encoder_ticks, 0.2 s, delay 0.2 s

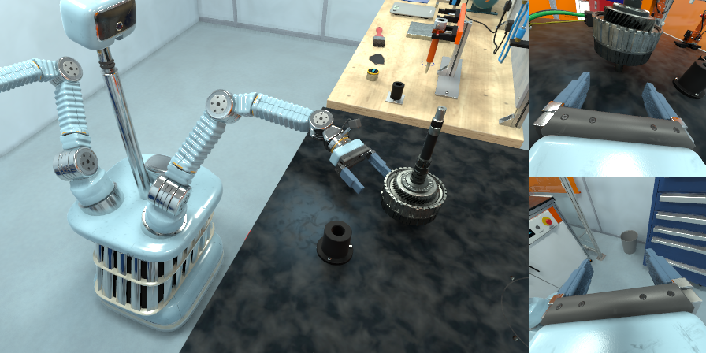R joints -13 -44 -14 123 17 48 127, 330 -265 923, 77 51 -38, 56 -83 2, 94. L joints 2 -38 -74 80 27 30 109, -29 826 896, 52 82 -23, 84 -54 0, 94. Torso joints 245. Camera 785 865 1603, -68 -30 -67, -39 92 -1
1904,1548,1893,3442,2246,2599,3496,94,2070,1614,1206,2960,2350,2387,3290,94,245

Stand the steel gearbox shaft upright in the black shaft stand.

1905,1548,1893,3442,2245,2599,3496,94,1909,1645,1107,2902,2355,2308,3301,94,245
